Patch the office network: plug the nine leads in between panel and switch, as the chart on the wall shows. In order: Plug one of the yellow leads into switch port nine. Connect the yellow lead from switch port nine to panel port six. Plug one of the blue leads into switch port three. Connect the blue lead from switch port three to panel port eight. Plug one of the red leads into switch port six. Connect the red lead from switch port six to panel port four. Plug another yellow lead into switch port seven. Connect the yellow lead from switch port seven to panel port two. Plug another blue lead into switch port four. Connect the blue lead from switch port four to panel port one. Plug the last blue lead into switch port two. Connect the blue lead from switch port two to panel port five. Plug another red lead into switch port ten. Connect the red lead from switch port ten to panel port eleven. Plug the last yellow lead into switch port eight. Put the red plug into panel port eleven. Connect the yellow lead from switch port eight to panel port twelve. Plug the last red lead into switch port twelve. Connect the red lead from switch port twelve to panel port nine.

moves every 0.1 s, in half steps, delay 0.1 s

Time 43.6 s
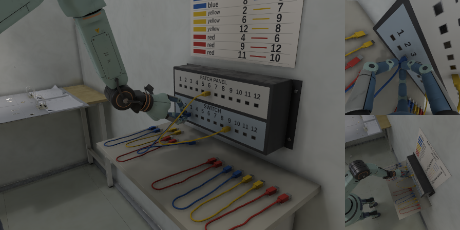C520 R507575458573544551568457440012t500481646i505502643m485509646e440468395

Rt500502501i502501503m502499501
Ri501501503m502499501
Rt500503501i499500502m503499501
Rt500504500i496498500m504498500
Rt500505500i496498500m504497500
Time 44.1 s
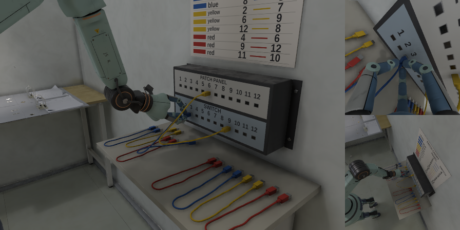C520 R507575458573544551568457440011t500484646i508505647m487508647e440468395

Rt500505500i496498500m504497500
Rt500504500m504497500
Rt500505500m505497500
Rt500504498i495497497m506497497
Rt500514492i482490487m518490487
Rt500524485i470483474m530483475
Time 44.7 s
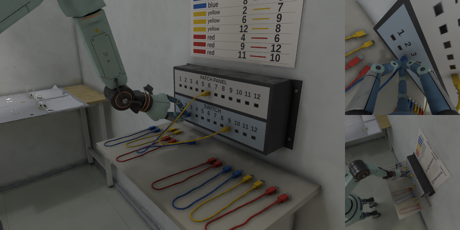C520 R506575458573544551568457440001t500490647i504503647m491505647e440468395

Rt500526483i468482471m531482472
Rt500520488i474485479m526485480
R505500503
R511498507t500519488i474484478m527485479
R516496510t500518489i476486480m525487481
